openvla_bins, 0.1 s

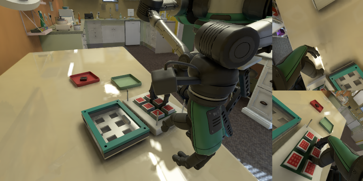R 96 43 625, -1 88 48, -58 -39 71, 36, tips 16 21 124, 24 74 126, 6 70 123, -10 43 56, -22 41 51. L 80 113 330, -35 43 84, -43 -87 26, 48, tips 15 -15 124, 23 -78 125, 7 -79 125, -10 -40 66, -21 -39 59. Base. Camera 380, 1 -88 -47

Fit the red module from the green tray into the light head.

128 127 127 128 128 128 116 128 128 128 128 128 128 128 129 128 128 128 128 128 128 128 128 128 128 128 128 128 129 128 128 128 128 128 128 128 128 128 128 128 128 128 128 128 128 128 128
